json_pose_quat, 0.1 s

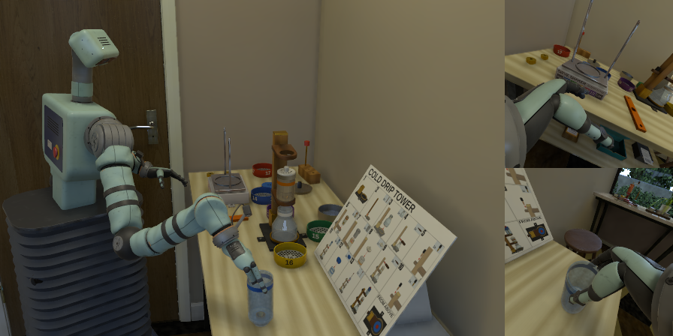R 193 -773 918, 44 -15 -88, -31 -95 0, 39, tips 13 4 106, 13 74 107, 5 37 55. L 334 -22 876, 8 -92 -39, -99 -13 11, 81, tips 13 10 103, 18 -89 104, 3 -90 105. Base. Camera -382 -1583 1570, 53 77 -35, 83 -56 0
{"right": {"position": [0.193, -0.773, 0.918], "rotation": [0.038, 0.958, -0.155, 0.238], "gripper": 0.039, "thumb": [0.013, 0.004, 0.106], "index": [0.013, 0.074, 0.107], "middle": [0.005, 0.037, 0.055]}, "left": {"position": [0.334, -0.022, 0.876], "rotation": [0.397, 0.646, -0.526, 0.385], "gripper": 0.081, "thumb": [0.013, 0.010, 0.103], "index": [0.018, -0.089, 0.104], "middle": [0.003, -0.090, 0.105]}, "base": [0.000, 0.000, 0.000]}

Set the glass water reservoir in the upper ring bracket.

{"right": {"position": [0.194, -0.773, 0.929], "gripper": 0.024, "thumb": [0.013, 0.014, 0.106], "index": [0.013, 0.064, 0.107], "middle": [0.005, 0.037, 0.053]}}
